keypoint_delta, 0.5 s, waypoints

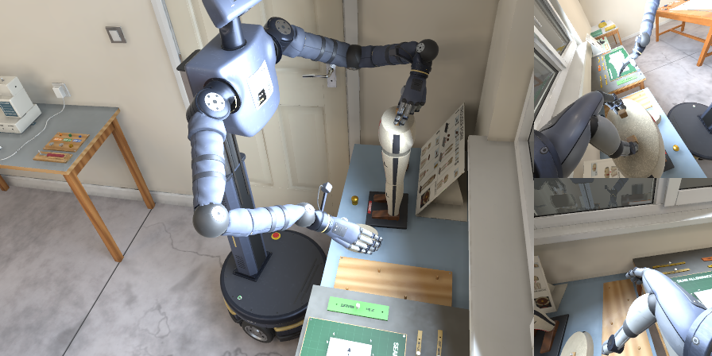R 121 1184 985, 43 76 48, 75 0 -66, 96, tips 15 -23 117, 21 117 118, 4 117 119, -13 117 115, -28 114 95. L 302 998 1321, -31 95 7, 23 1 97, 65, tips 16 -6 125, 23 -86 125, 6 -86 125, -10 -43 56, -22 -42 51. Base. Camera 1477, -10 68 73, 99 15 0

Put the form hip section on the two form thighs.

R500500500499499500499500500t500500500i500500500m500500500r500499500l500500500 L500507500496500486503500515t503466495i499518498m500516497r500500500l500500500 B500500500
